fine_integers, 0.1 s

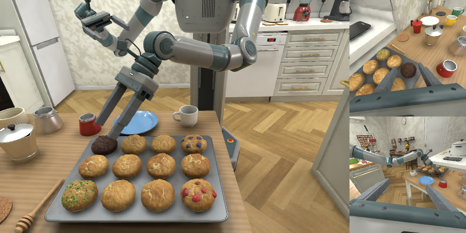R 448 -295 247, 34 89 -29, 88 -41 -24, 128. L 883 -24 90, 63 -34 -69, -47 -88 0, 75. Base. Camera 1227 325 383, -79 -35 -51, -39 92 -3
44798,-29487,24743,-18091,-9327,-11235,12800,88333,-2388,8960,26441,-6657,11246,7508,0,0,0

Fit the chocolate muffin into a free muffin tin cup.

44791,-29468,24747,-18104,-9338,-11238,12800,85623,-862,13095,26430,-6651,11222,7508,18,-3,0
